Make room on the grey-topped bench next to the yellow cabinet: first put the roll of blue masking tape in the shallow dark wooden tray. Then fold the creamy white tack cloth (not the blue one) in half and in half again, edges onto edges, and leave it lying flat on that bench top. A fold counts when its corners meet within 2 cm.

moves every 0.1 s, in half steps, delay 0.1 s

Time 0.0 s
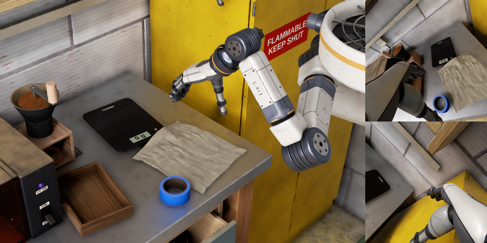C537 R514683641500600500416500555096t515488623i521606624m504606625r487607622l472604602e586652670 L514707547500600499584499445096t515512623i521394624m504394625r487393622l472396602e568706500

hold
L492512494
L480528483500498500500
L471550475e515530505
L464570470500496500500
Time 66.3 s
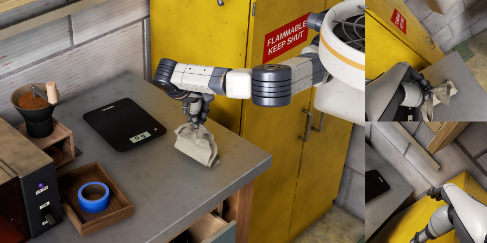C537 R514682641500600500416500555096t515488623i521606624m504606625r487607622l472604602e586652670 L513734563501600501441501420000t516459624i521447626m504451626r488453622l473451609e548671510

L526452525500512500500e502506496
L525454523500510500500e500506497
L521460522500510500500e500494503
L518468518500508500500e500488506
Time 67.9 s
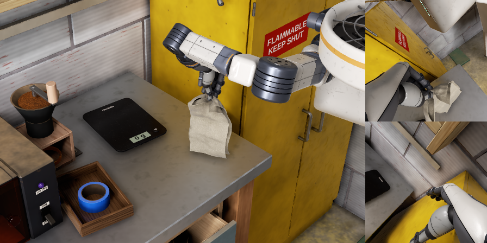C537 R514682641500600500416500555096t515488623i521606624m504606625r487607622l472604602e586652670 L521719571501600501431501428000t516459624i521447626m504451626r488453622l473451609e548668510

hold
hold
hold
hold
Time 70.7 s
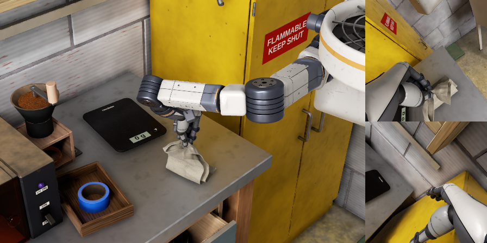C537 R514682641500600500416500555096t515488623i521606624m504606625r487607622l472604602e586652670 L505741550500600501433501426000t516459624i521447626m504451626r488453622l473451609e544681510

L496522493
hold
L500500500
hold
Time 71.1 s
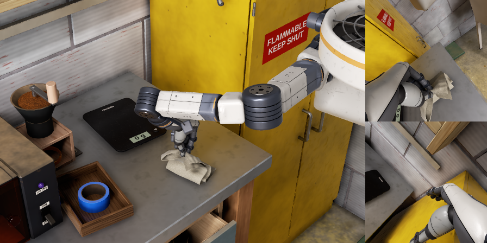C537 R514682641500600500416500555096t515488623i521606624m504606625r487607622l472604602e586652670 L504746548500600501433501425000t516459624i521447626m504451626r488453622l473451609e544685510

hold
L494502492490500506500
L487506485479498515500
L486508483474498519500e503460503
L486512483473498521500e504460505
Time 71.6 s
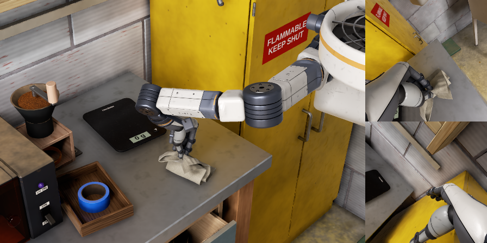C537 R514683641500600500416500555096t515488623i521606624m504606625r487607622l472604602e586652670 L502746546495600493434492425000t516459624i521447626m504451626r488453622l473451609e544682510

L486516483473498521500
L486518483473498521500
L487518485476498521500
L490520488479498518500
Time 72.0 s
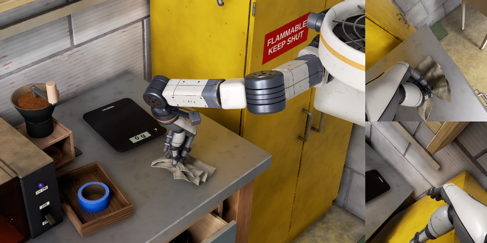C537 R514683641500600500416500555096t515488623i521606624m504606625r487607622l472604602e586652670 L499750541480594473438466429000t516459624i521447626m504451626r488453622l473451609e545675511

L495512494485498510500
L499504498
hold
hold
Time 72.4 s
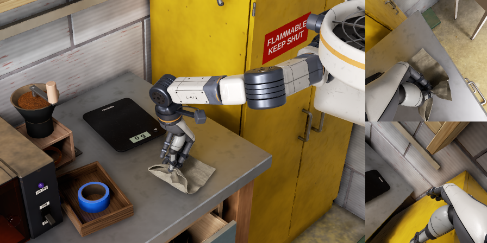C537 R514682641500600500416500555096t515488623i521606624m504606625r487607622l472604602e586652670 L497752539473589462442454433000t516459624i521447626m504451626r488453622l473451609e544674511

hold
L511498517491500508500
L521496534480500514500e496466514
L526496543476498518500
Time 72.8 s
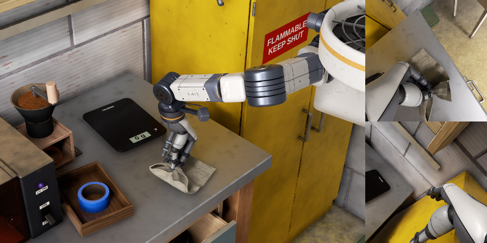C537 R514682641500600500416500555096t515488623i521606624m504606625r487607622l472604602e586652670 L499752543468584456445446437000t516459624i521447626m504451626r488453622l473451609e544670513

L528500545474498519500
L529506543474500519500
L527512540474498519500
L524518540476498521500
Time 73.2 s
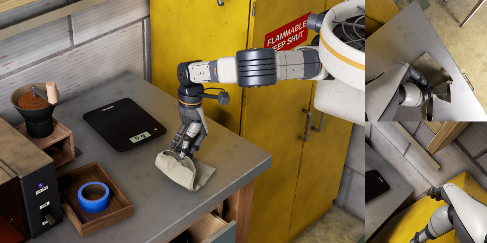C537 R514683641500600500416500555096t515488623i521606624m504606625r487607622l472604602e586652670 L505752551458571443452429448000t516459624i521447626m504451626r488453622l473451609e540666518

L524526540477500519500
L523532536486500512500
L522536531495498504500
L517538523
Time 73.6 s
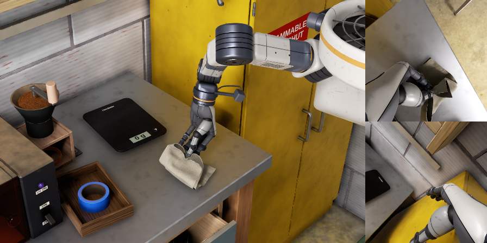C537 R514683641500600500416500555096t515488623i521606624m504606625r487607622l472604602e586652670 L510759559451557433461418459000t516459624i521447626m504451626r488453622l473451609e527663538

L511534517500500500500
L506520508
hold
L500500500
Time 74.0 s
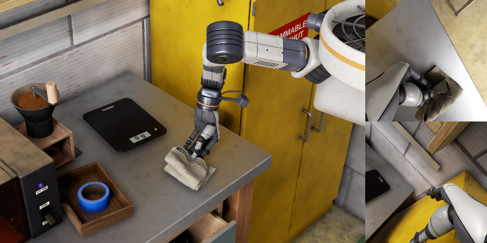C537 R514683641500600500416500555096t515488623i521606624m504606625r487607622l472604602e586652670 L512764562451556433461418459000t516459624i521447626m504451626r488453622l473451609e525665542

hold
Lt506457474i497526487
Lt503468482i498518491m501508494r499496500l499496500
Lt500491495i499503497m500495498r500492500l499491501
Lt498510500i499490500m500488499r499482502l500486500
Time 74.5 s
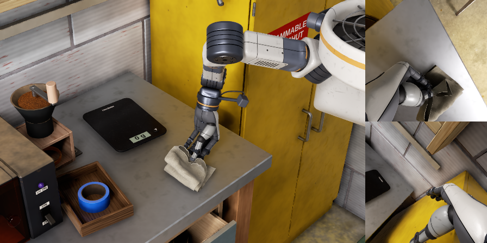C537 R514683641500600500416500555096t515488623i521606624m504606625r487607622l472604602e586652670 L512764562452557433461418459000t517458624i523446626m504451626r488453622l473451609e525665542

Lt498513501i498491500m499487500r500487500l500489500
Lt499516501i498491499m500488500l501495499
Lt500507501i499497500m500495500r500498499l500495500
Lm500499500
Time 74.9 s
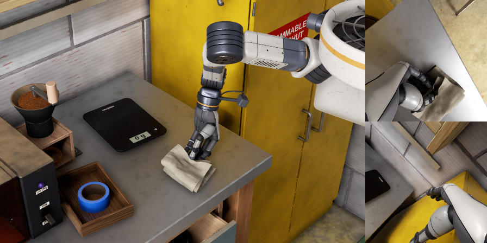C537 R514682641500600500416500555096t515488623i521606624m504606625r487607622l472604602e586652670 L512764562452557433461418459016t515468624i521437626m504437625r487437622l472438609e525665542

Lt500499500m500502500l500497500
hold
Lt500499500
hold
L501500502
L506498510
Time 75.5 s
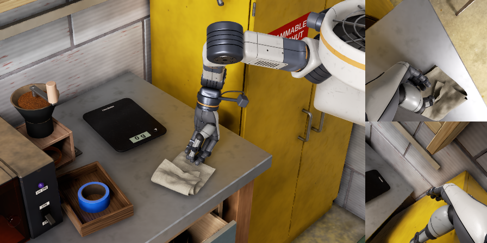C537 R514682641500600500416500555096t515488623i521606624m504606625r487607622l472604602e586652670 L512764562452557433461418459018t515470624i521436626m504437625r487436622l472434609e525665542

L513494518
L518490524
L521486527
L518480527
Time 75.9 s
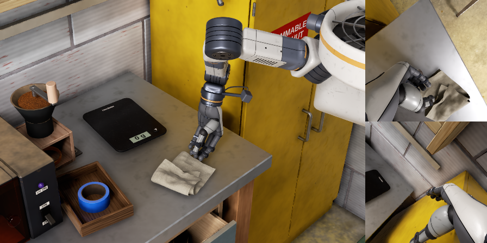C537 R514682641500600500416500555096t515488623i521606624m504606625r487607622l472604602e586652670 L515762566452557433461418459018t515470624i521436626m504437625r487436622l472434609e524664545

L518474524
L515472521
L513472518
L506482510e502496493
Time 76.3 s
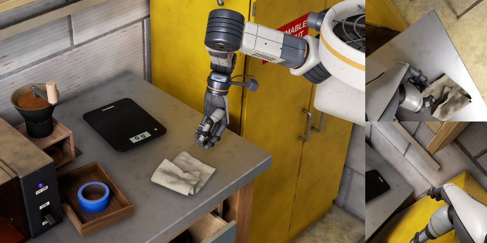C537 R514682641500600500416500555096t515488623i521606624m504606625r487607622l472604602e586652670 L519756571451557433461418459018t515470624i521436626m504437625r487436622l472434609e525660549

Le499504493
hold
hold
L492496497508490501500t500503500i500497500m500497500r500497500l500497500
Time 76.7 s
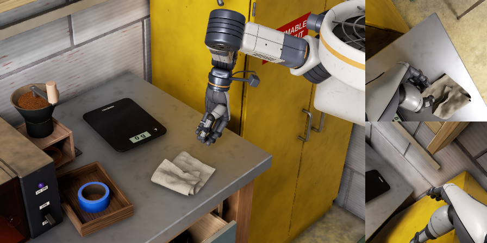C537 R514683641500600500416500555096t515488623i521606624m504606625r487607622l472604602e586652670 L519755572452557433461418459018t515470624i521436626m504437625r487436622l472434609e525661548

L484490493518480500500
L479488491524474500500
L477490491524472500500
L475492490524472500500
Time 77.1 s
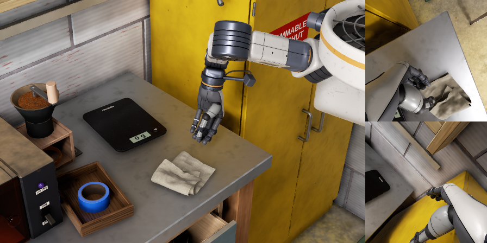C537 R514682641500600500416500555096t515488623i521606624m504606625r487607622l472604602e586652670 L516753570463567435470426440024t515473624i521433626m504434625r487434622l472431609e529663535

L475492490524472500500
L477494488524472500500
L477496488523472502500
L476496487523472502500
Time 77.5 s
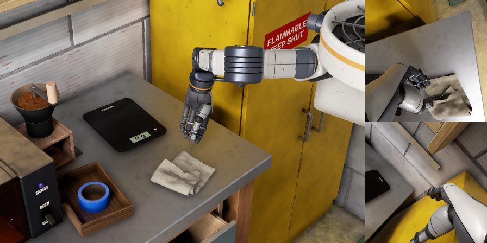C537 R514682641500600500416500555096t515488623i521606624m504606625r487607622l472604602e586652670 L510752568476578442486438423024t515473624i521433626m504434625r487434622l472431609e535670521

L476496487524472500500
L477500485524474500500
L477502488521476500500
L479502491521474500500e535638476
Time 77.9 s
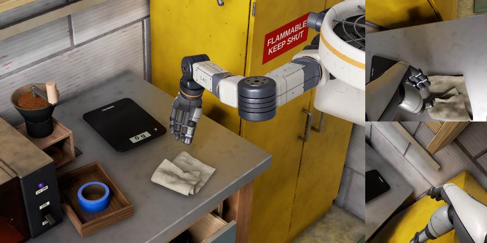C537 R514682641500600500416500555096t515488623i521606624m504606625r487607622l472604602e586652670 L506752566485586452502452413024t515473624i521433626m504434625r487434622l472431609e541681512

L480502488523472499500e538628486
L480504483524472500500e539596496
L479506484523472502500
L480506486523472499500
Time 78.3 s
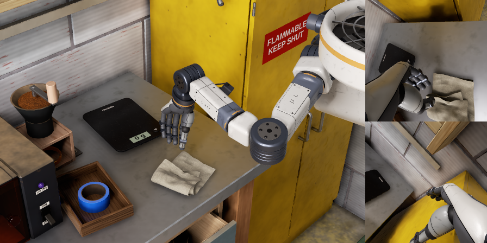C537 R514682641500600500416500555096t515488623i521606624m504606625r487607622l472604602e586652670 L501752564494594466521468408024t515473624i521433626m504434625r487434622l472431609e549707509

L477506485523472499500
L477506485524472500500
L480510486523472502500
L481512487523472502500
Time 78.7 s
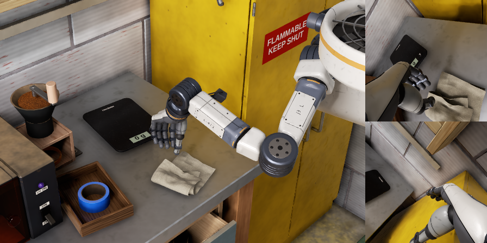C537 R514682641500600500416500555096t515488623i521606624m504606625r487607622l472604602e586652670 L496754560500599485543486411024t515473624i521433626m504434625r487434622l472431609e557719509

L481514487523472502500
L481520487518478500500
L482524489513486500500
L489518493
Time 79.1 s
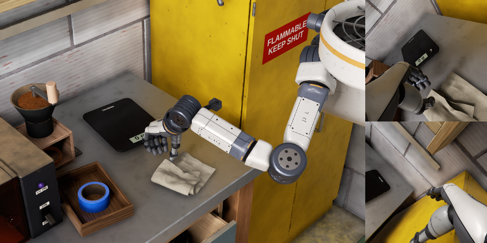C537 R514682641500600500416500555096t515488623i521606624m504606625r487607622l472604602e586652670 L492757558501600498557498418024t515473624i521433626m504434625r487434622l472431609e561724511

L497506497501498502500
L500500500
hold
hold
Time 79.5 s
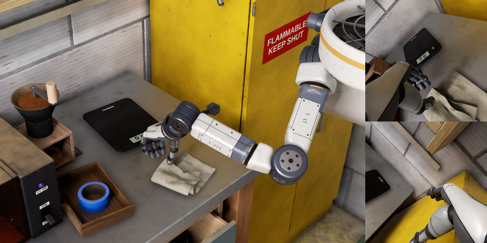C537 R514682641500600500416500555096t515488623i521606624m504606625r487607622l472604602e586652670 L491759558500600500559500419024t515473624i521433626m504434625r487434622l472431609e562726511

L493506498
L488512495
L490518495
L496522498
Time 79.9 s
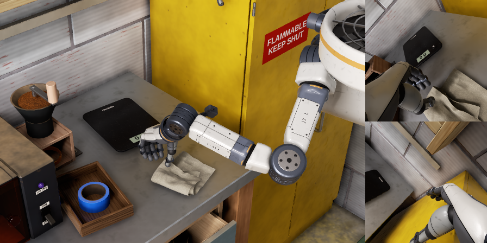C537 R514682641500600500416500555096t515488623i521606624m504606625r487607622l472604602e586652670 L490760557500600500559500419024t515473624i521433626m504434625r487434622l472431609e561726512

L497524500
L498520501
L500512500
hold
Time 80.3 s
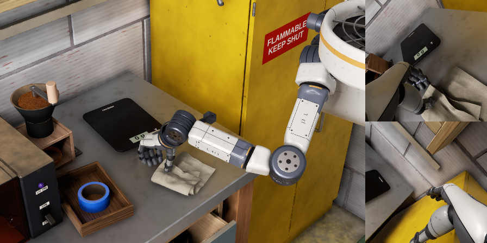C537 R514682641500600500416500555096t515488623i521606624m504606625r487607622l472604602e586652670 L489765557500600500558500419024t515473624i521433626m504434625r487434622l472431609e562727513

hold
Lt500494500i500506500m500504500r500505500l500505500
hold
Li500507499m500504500r500506500l500505500
Lt500495500i500507499m500505500r500506500l500505500
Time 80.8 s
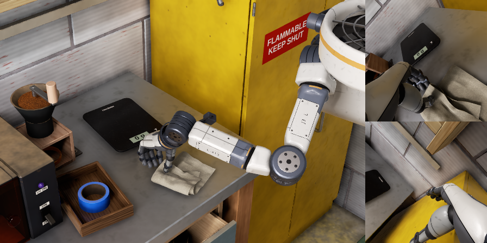C537 R514682641500600500416500555096t515488623i521606624m504606625r487607622l472604602e586652670 L489765557500600500559500419016t515469624i521438626m504437625r487437622l472435609e562727513

Lt500496500i500506500r500506500l500505500
Lt500496500m500505500r500506500l500505500
L500502500t500495500i500505500m500505500r500506500l500506500
Lt500495500i500506500m500505500r500506500l500506500
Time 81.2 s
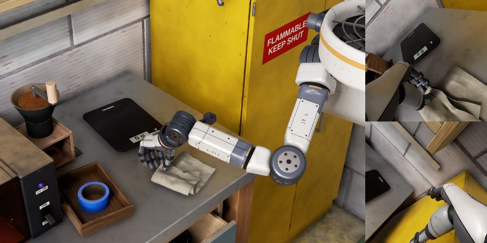C537 R514682641500600500416500555096t515488623i521606624m504606625r487607622l472604602e586652670 L489765557500600500559500419006t515464624i521444626m504442625r487444622l472441609e562727513

L500500500t500495500i500506499m500505500r500506500l501506500
Lt500494500i500507499m500505500r500505500l501506500
Lt500492499m500505500
Lt500494499m500505500
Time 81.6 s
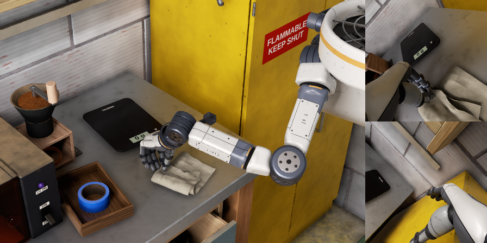C537 R514682641500600500416500555096t515488623i521606624m504606625r487607622l472604602e586652670 L489765557500600500559500419000t515461626i521448626m504448626r487451622l472448610e562728513

Lt501488496i499507498m500503499
Lt503470487i498516493m501507496
Lt506455476i497525488m501511493
Lt507452470i496528485m501512492
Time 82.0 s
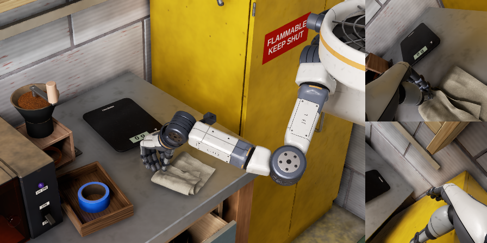C537 R514682641500600500416500555096t515488623i521606624m504606625r487607622l472604602e586652670 L489765557500600500559500419000t515460626i522449626m504450626r487453622l473451609e562728513

Lt507452471
hold
Lm501512493
hold
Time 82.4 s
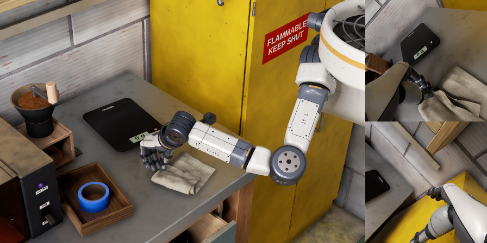C537 R514682641500600500416500555096t515488623i521606624m504606625r487607622l472604602e586652670 L489765557500600500559500419000t515458625i522448626m505450625r487453622l473451609e562728513

hold
hold
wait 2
L500498500502500499500
L502486499509500492500
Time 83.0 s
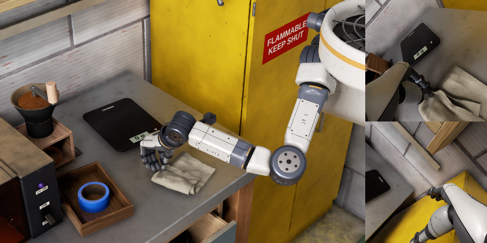C537 R514682641500600500416500555096t515488623i521606624m504606625r487607622l472604602e586652670 L489765557500600500559500419000t514458625i522448626m502452625r487453622l473451609e562728513

L503472500518500487500
L505466503521500485500
L507466505521500485500
L505480503513500491500
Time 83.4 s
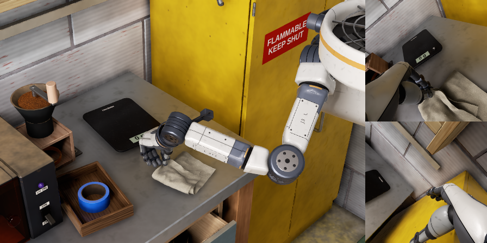C537 R514682641500600500416500555096t515488623i521606624m504606625r487607622l472604602e586652670 L490759558509599512559505419000t514458625i522448626m502452625r487453622l473451609e560727513

hold
L500500500502500499500
L500500500
hold
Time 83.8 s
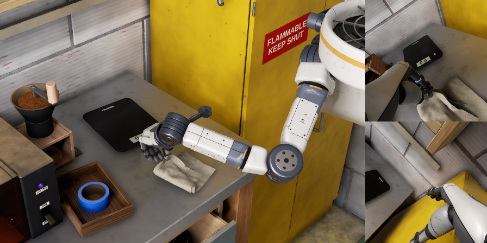C537 R514682641500600500416500555096t515488623i521606624m504606625r487607622l472604602e586652670 L491758558512598517559506420000t514458625i522448626m502452625r487453622l473451609e559727513

L501500502
L508498506
L519498513
L524500516498500501500
